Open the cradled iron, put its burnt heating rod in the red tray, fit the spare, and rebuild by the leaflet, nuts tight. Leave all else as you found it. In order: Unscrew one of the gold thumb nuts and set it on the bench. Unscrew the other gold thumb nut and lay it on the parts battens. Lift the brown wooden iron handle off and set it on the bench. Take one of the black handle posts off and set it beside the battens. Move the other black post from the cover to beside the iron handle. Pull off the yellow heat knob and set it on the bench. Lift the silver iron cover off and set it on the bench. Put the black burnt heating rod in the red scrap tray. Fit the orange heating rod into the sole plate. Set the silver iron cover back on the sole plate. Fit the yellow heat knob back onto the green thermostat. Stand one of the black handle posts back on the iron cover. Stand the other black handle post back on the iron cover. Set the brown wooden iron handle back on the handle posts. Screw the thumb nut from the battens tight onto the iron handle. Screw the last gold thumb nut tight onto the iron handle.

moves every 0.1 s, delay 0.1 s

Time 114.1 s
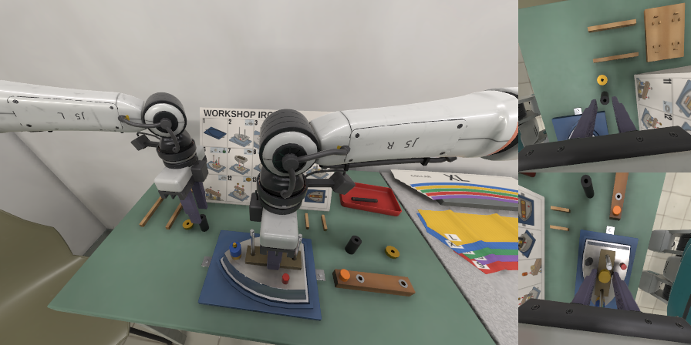C539 R507590293500600500489500401038e581515286 L460593322500600500511500599036e394512288

R500488500
R500486500
R500489500
hold
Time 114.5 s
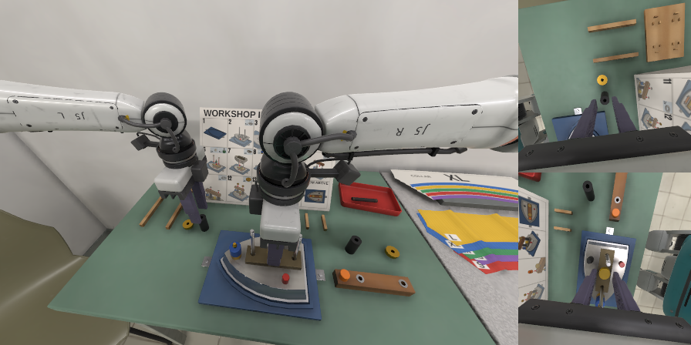C539 R507585293500600500489500401038e582513286 L460593322500600500511500599036e394512288

hold
R500500500500500500475
hold
hold
hold
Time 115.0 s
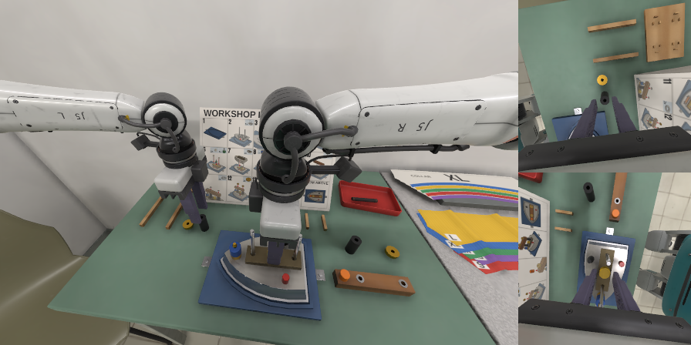C539 R507585293500600500489500401025e581513286 L460593322500600500511500599036e394512288

hold
hold
R500501500
R500505500
R500510500
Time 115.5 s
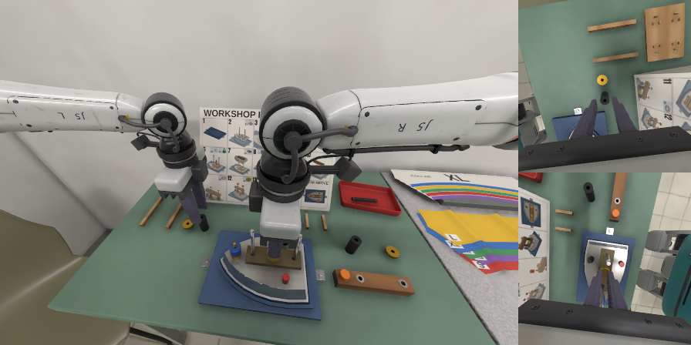C539 R507585293500600500489500401013e581513286 L460593322500600500511500599036e394512288

R500512500
R500512500
R500516500
R500520500
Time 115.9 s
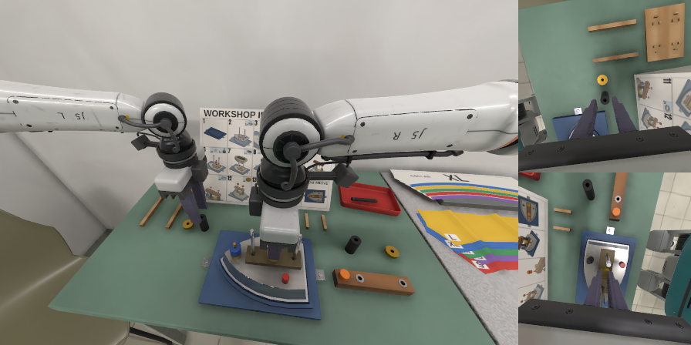C538 R506588294499600501489501401013e581515287 L460593322500600500511500599036e394512289

R500520500
hold
hold
R500514500
R500507500
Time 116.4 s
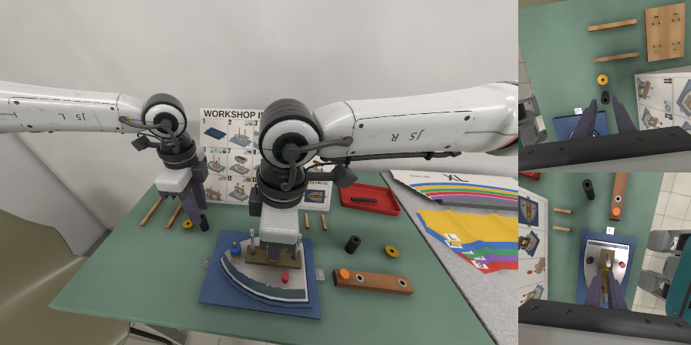C538 R507588294500600501489501401013e581515287 L460593322500600500511500599036e394512289

R500501500
R500496500500500500525
R500495500
hold
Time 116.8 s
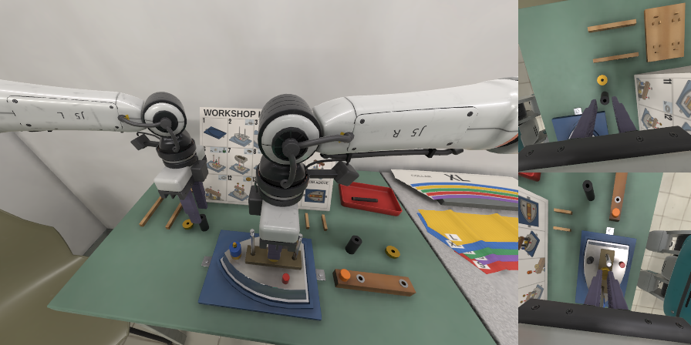C539 R507586293500600500489500401019e581514286 L460593322500600500511500599036e394511288

R500499500
hold
hold
R500501500
R500505500
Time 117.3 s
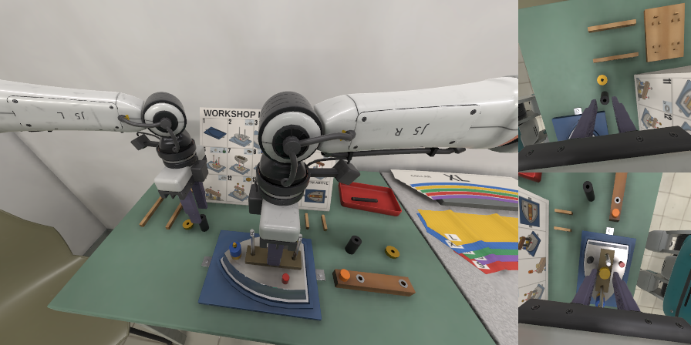C539 R507586293500600500489500401038e581514286 L460593322500600500511500599036e394511288

R500509500e499501501
R500511500
R500510500
R500507500
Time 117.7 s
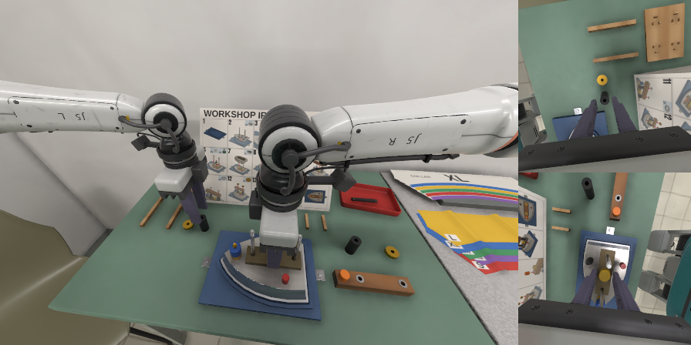C539 R507590293500600500489500401038e581515287 L460593322500600500511500599036e394512288

hold
hold
R500500500500500500462
hold
hold
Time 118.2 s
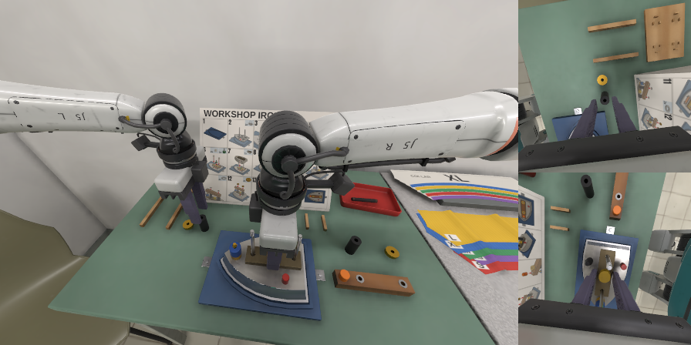C539 R507591293500600500489500401034e581516287 L460593322500600500511500599036e394512288

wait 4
R500498500
R500497500
hold
hold
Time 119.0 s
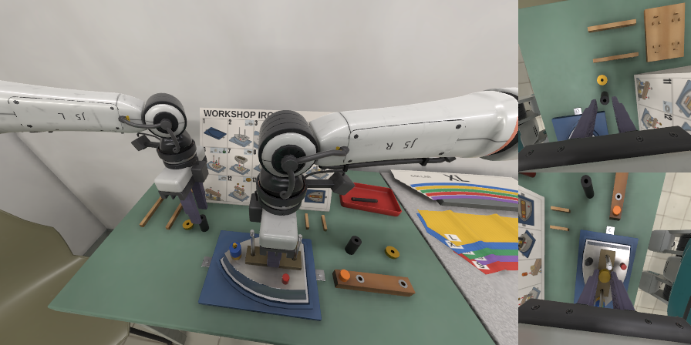C539 R507591293500600500489500401027e581515287 L460593322500600500511500599036e394512288

hold
R500499500 L500511500
R500500500 L500521500
L500524500
R500500500500500500511 L500520500e503505504
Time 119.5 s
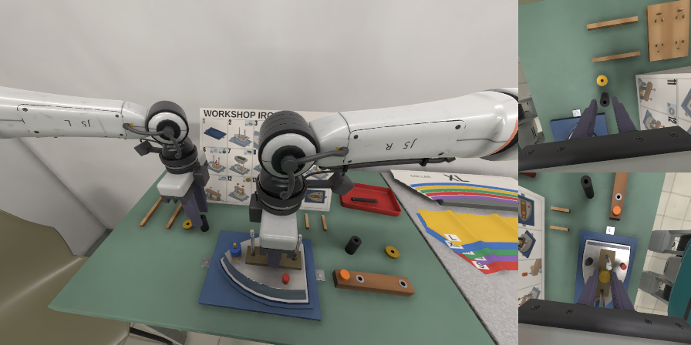C539 R507591293500600500489500401027e581516287 L460599322500600500511500599036e394515290

L500511500
L500503500
hold
hold
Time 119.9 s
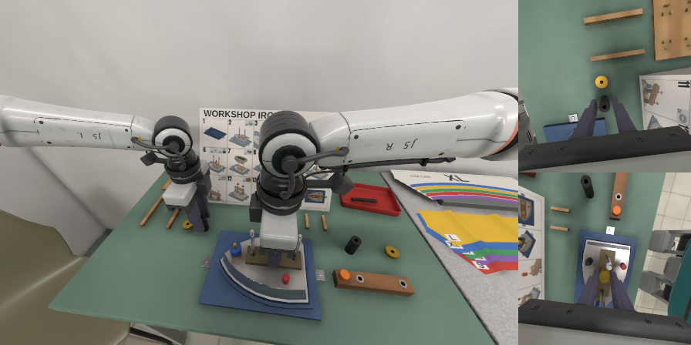C539 R507591293500600500489500401033e581516287 L460603322500600500511500599036e395515290

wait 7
L500500500500500500464
hold
hold
hold
hold
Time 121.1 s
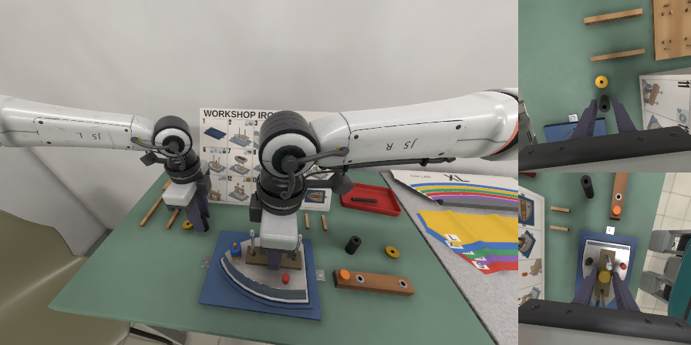C539 R507591293500600500489500401038e581516287 L460603322500600500511500599023e395515290

hold
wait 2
R500496500
R500487500
R500475500 L500495500
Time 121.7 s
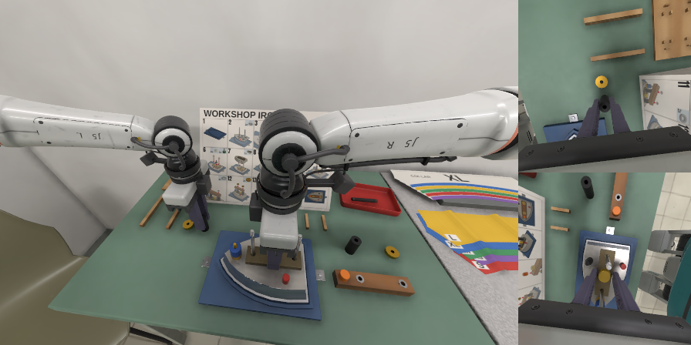C539 R507589293500600500489500401038e581514286 L460603322500600500511500599023e395515290

R500464500 L500486500
R500459500 L501473499
R500460499 L502461498
R509467502500500500497 L504454497
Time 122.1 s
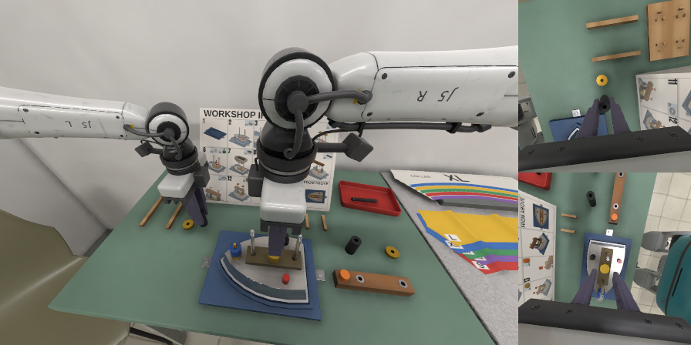C539 R507572293500600500489500401038e581507283 L460592321500600500511500599023e394511288

R525477506500500500497 L506452495e505479493
R540487509 L510452492e508477493
R549495511 L514453489e510479495
R551500512 L519458484e514479497
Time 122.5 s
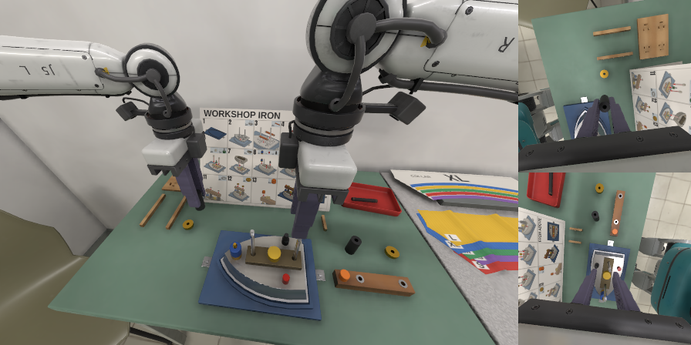C539 R522565297499600500489500401035e594507277 L464571318500600500511500599023e396502285

R552501512 L525465479e518479498
R552503512 L530474474e521480500
R551508512 L535484471e524482502
R546518511 L537493470e527484503
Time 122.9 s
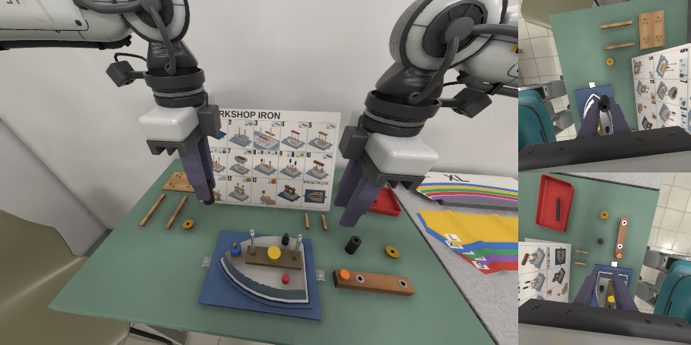C539 R544567302499600500489500401035e610514268 L477560307500600500511500599023e405493285

R539531509 L537499470
R528541506e517519487 L532502473
R518547504 L523506480
R509544503 L513506489
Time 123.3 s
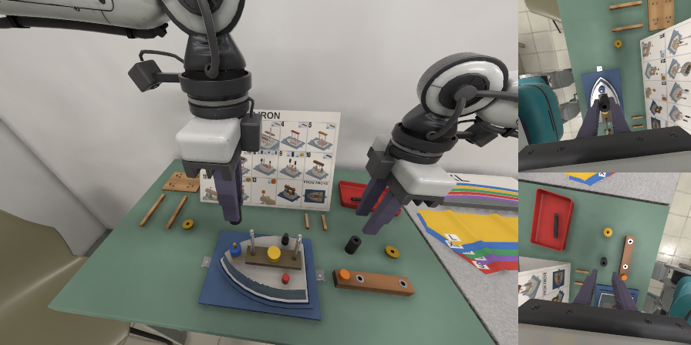C539 R557583305500600500489500401035e619522262 L490560296500600500511500599023e416488286

R504534501
R501521500
R500508500
L500500500
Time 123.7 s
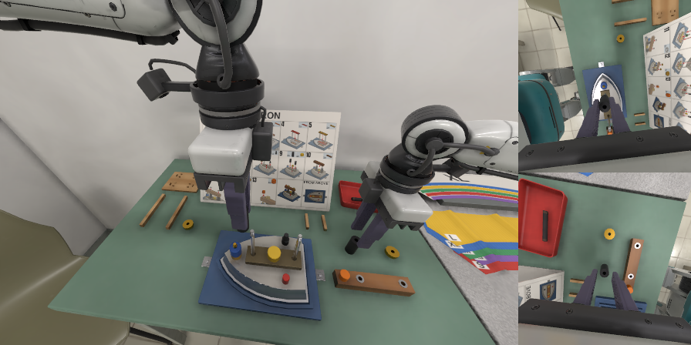C539 R558594305500600500489500401035e620527262 L492561295500600500511500599023e417488287

hold
R500500500
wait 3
L504501500
L508501499
L510501499
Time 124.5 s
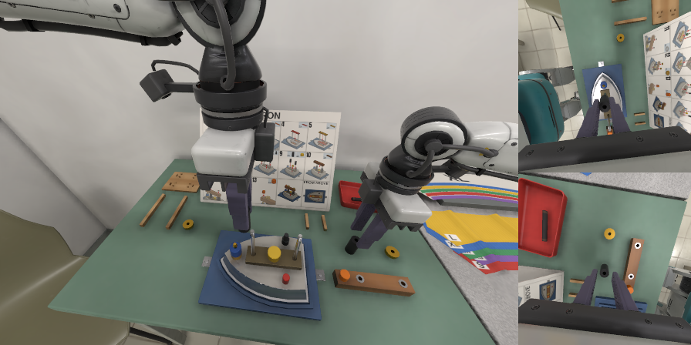C539 R558594305500600500489500401035e620527262 L493561295500600500511500599023e419488287

L509502499
L505503499
L502504500
L500508500
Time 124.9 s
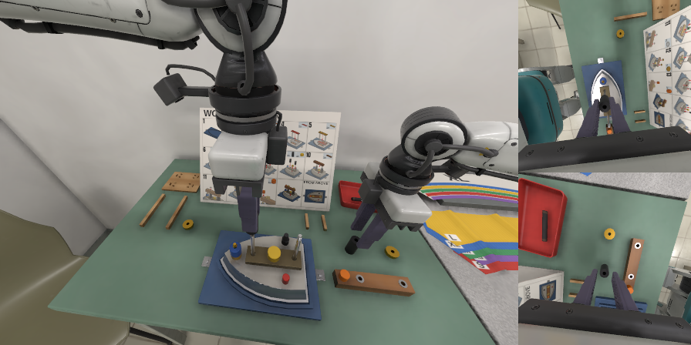C539 R558594305500600500489500401035e620527262 L496562295500600500511500599023e421488288

L500511500
L500512500
L500511500
L500506500
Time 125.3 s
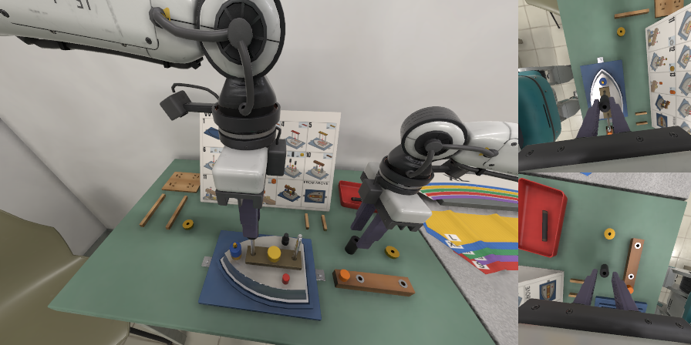C539 R558594305500600500489500401035e620527262 L496567295500600500511500599023e421490289

L500502500
hold
hold
R500510500 L500507500e502499500
R500521500 L500516500
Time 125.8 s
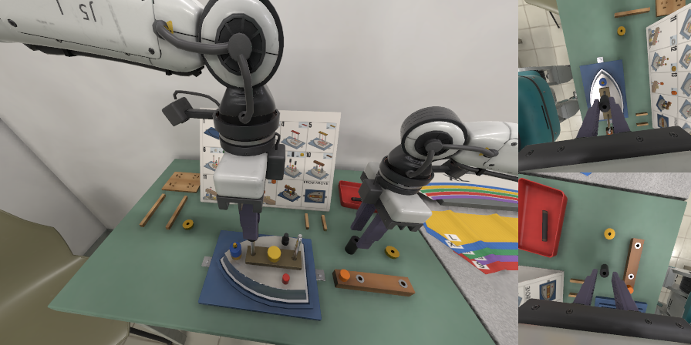C539 R558594305500600500489500401035e620527262 L496568295500600500511500599023e422490290

R500524500 L500523500
R500519501 L500526500
R499511500 L500527500
L500525500
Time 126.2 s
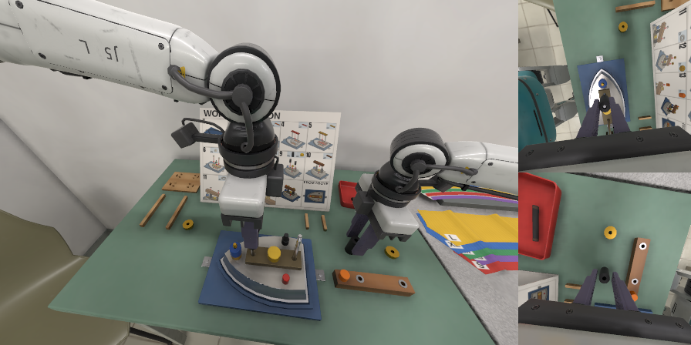C539 R558603305500600500489500401035e620531262 L496579295500600500511500599023e423494293

L499519500
L500512500
L500506500
hold
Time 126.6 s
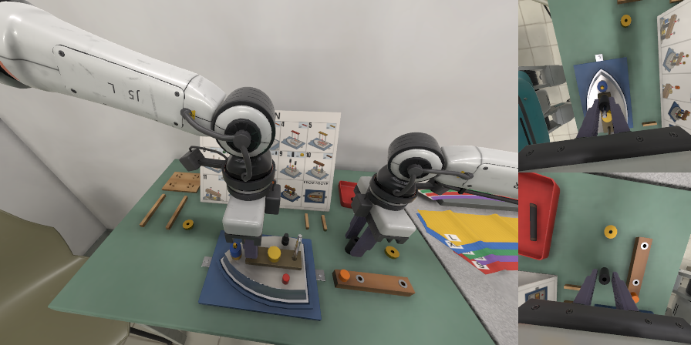C539 R558603305500600500489500401035e620531262 L496586295500600500511500599023e424496294

hold
R501500500500500500465 L500501500500500500513
hold
R500500500
hold
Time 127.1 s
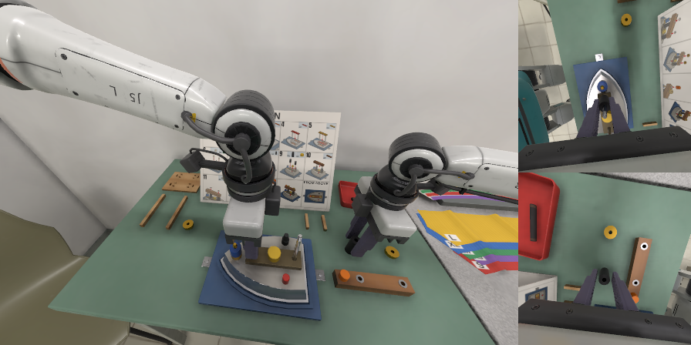C539 R558603305500600500489500401035e620531262 L496586295500600500511500599023e424496294

hold
hold
hold
hold
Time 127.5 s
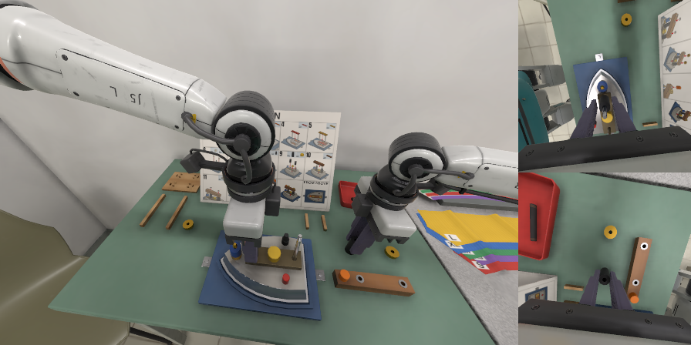C539 R558603305500600500489500401023e620531262 L496586295500600500511500599036e424496294

R500494500 L500493500
R500483500 L500480500e498491493
R498469500 L500466500e496486489
R496456499 L500457500e495485487
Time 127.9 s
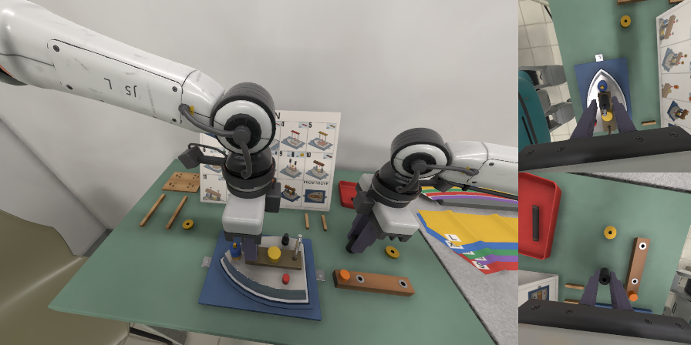C539 R558598305500600500489500401023e620528262 L496580294500600500511500599036e423492292

R493448498 L495460503500496500504
R490446496e490474504 L487473508500488500500
R484448494e487472506 L478487513499483500500
R477452492e483473509 L472496517499481501500
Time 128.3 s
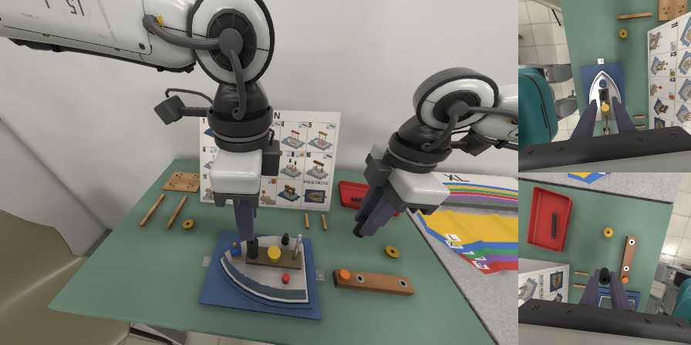C539 R555576304500600501489501401023e616517263 L492566297501600500500500600036e416489287

R468460488 L469499518500481501500
R460470485 L468500519501481500500
R454481483499500500500 L468501519500481500500
R450492482 L468501519500481501500
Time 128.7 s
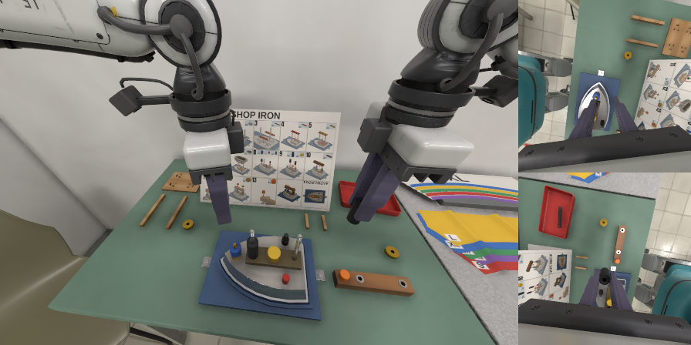C539 R540560298500600500489501401023e605508270 L479565305501600500471500596040e405491283

R456501483 L469503519500481501500
R467506487e478492510 L469505518501482500500e481505490
R481507493 L470509518501482500500
R492504497 L472513517500481500500
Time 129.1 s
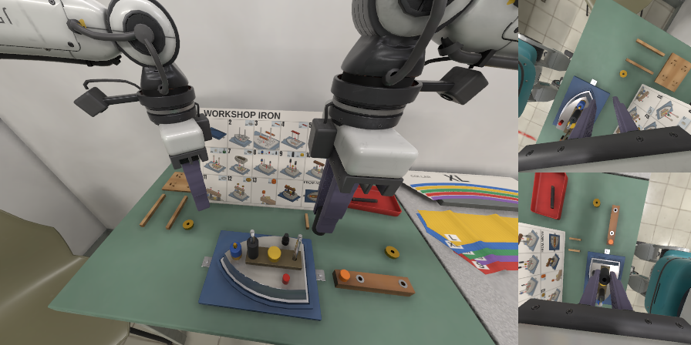C539 R523561292501600500489500401023e595504275 L465567313501600500446500584040e397494279

L474519516500481501500
L476524514500481501500
L479527512500482501500
L483530510501482500500e489519504
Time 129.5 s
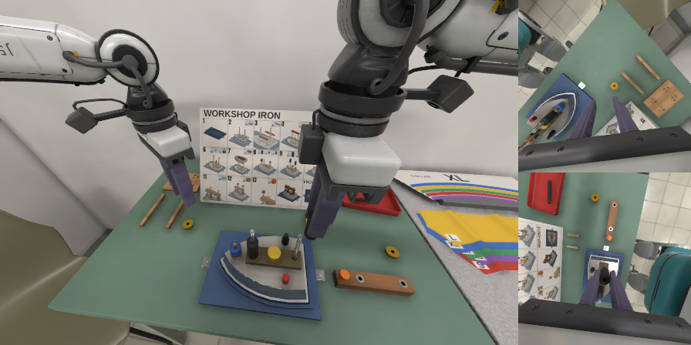C539 R522561292500600500489500401023e595504275 L454576320500600499424500565040e391500279

L487533508501481500500e489523506
L491535506500481500500e492524507
L494534504500482500500e496519507
L496532503501482500500e498515506
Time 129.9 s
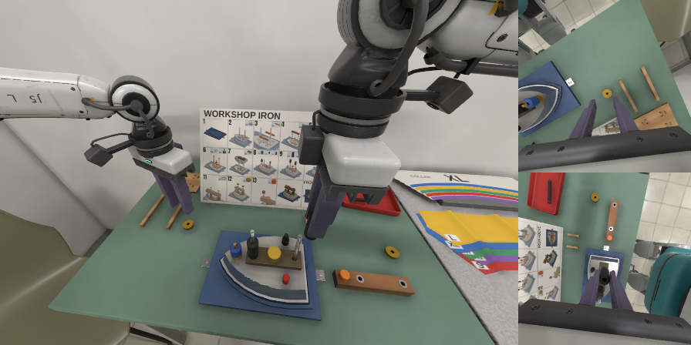C539 R522561292500600500489500401023e595504275 L449591323500600499409501541040e388509282

L497527501501481501500e498516506
L499520500500481500500e499514505
L500511500500486500500
L500504500500493500500
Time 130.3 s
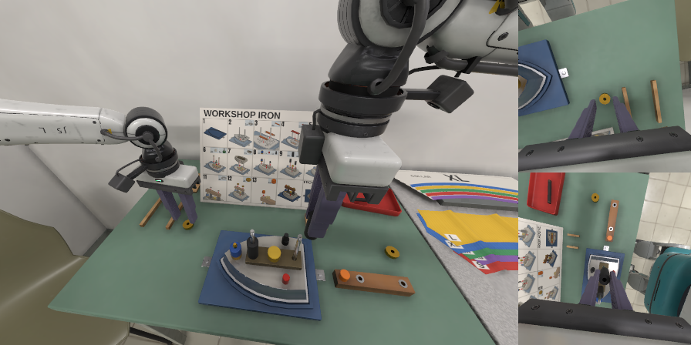C539 R522561292500600500489500401023e595504275 L448601323500600499401500514040e387514284

hold
hold
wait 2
R496500501
R492501501
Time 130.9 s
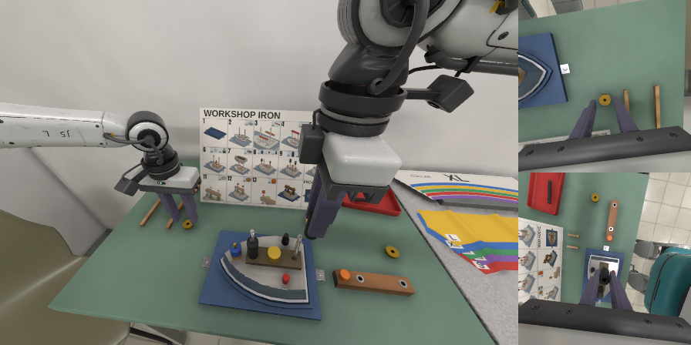C539 R522561292500600500489500401023e594504276 L448601323500600500401500511040e387514284

R490502501
R491502501
R495503501
R498504500
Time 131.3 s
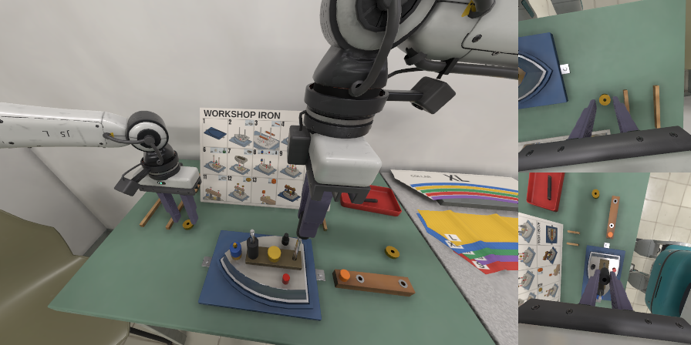C539 R518562292500600500489500401023e591504277 L448601323500600500401500511040e387514284

R500507500
R500511500
R500512500
R500511500
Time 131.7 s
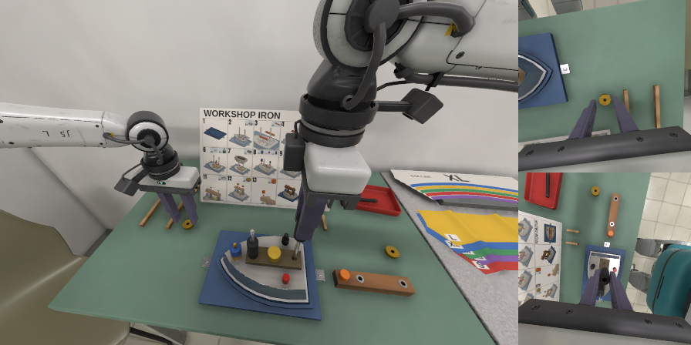C539 R518566292500600500489500401023e591505278 L448601323500600500401500511040e387514284

hold
R500502500
hold
hold
R500508500
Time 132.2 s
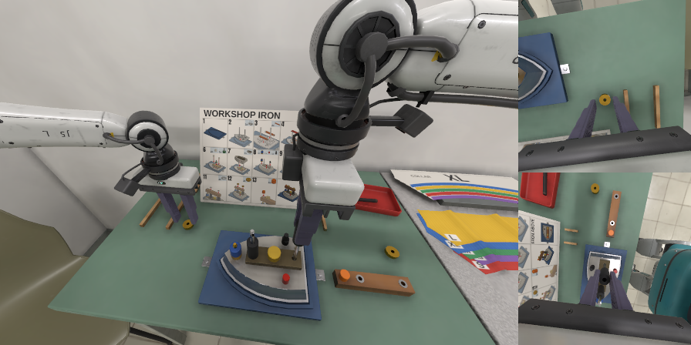C539 R518568292500600500489500401023e591506279 L448601323500600500401500511040e387514284

R500516500
R500523500
R501526500
R500527500
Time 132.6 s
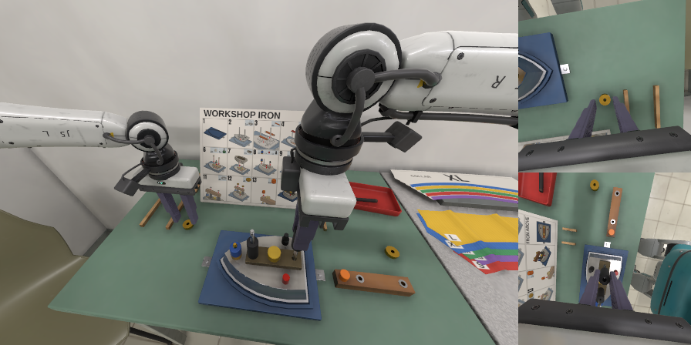C539 R518576292500600500489500401023e592510280 L448601323500600500401500511040e387514284

R500525500
R500519500e500505502
R500512500
R500505500
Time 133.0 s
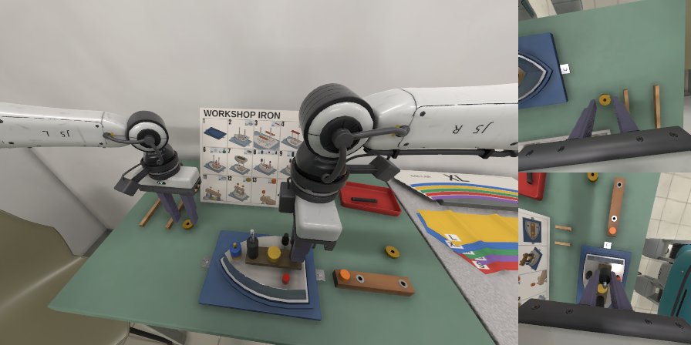C539 R518585292500600500489500401023e592514281 L448601323500600500401500511040e387514284

hold
hold
R500501500500500500513
hold
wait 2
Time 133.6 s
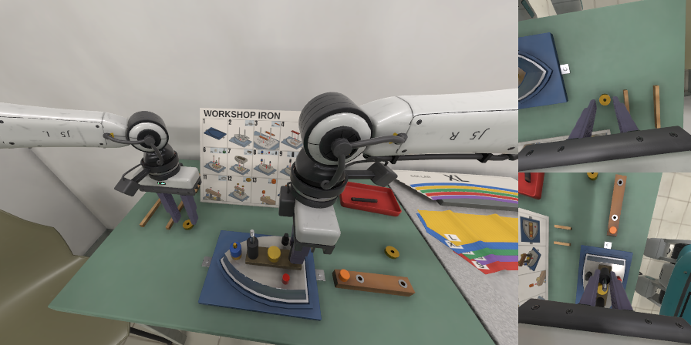C539 R518586292500600500489500401023e592514281 L448602323500600500401500511040e387514284

hold
hold
R500492500
R500480500
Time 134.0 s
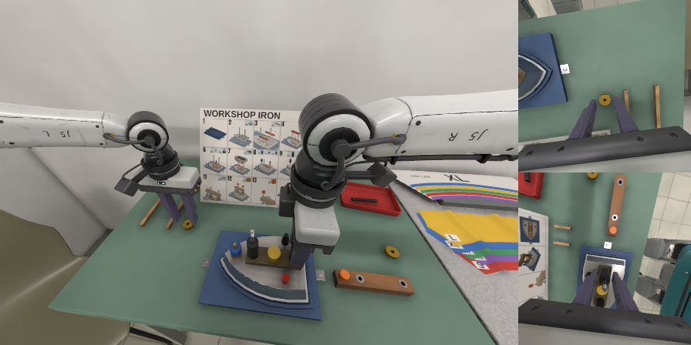C539 R518586292500600500489500401036e592513281 L448602323500600500401500511040e387514284

R500467500
R500457500
R510460499500500500506
R527473496
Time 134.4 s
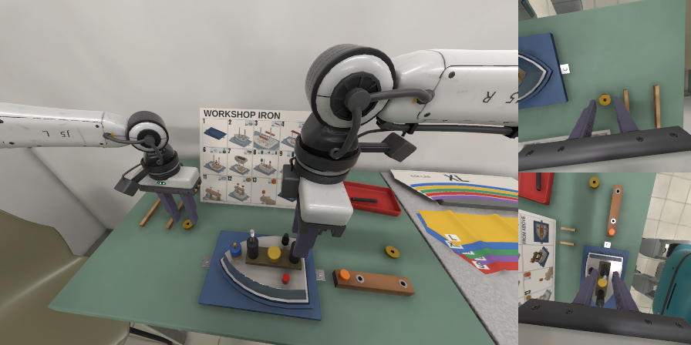C539 R518571292500600500489500401036e593507278 L448602323500600500401500511040e387514284

R543487493
R552496492
R554503491e543512467
R553511491e541516464
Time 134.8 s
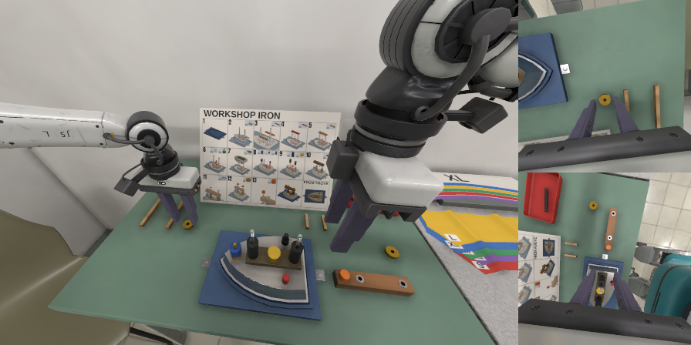C539 R537566289499600500489500401042e611510266 L448602323500600500401500511040e387514284

R549522492e536522466
R542534494
R531543496
R520549497
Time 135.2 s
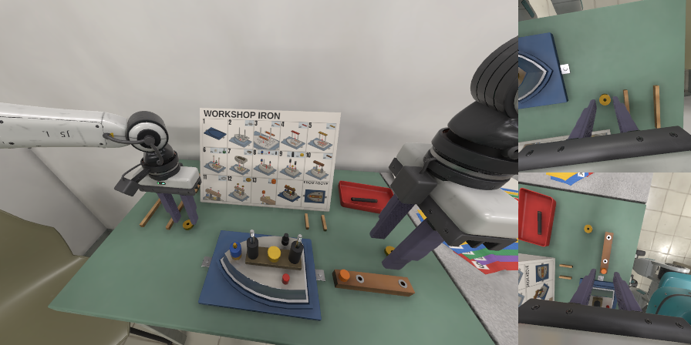C539 R557577286499600500489500401042e625522252 L448602323500600500401500511040e387514284

R511546498500500499500
R505537499
R502523500
R501509500
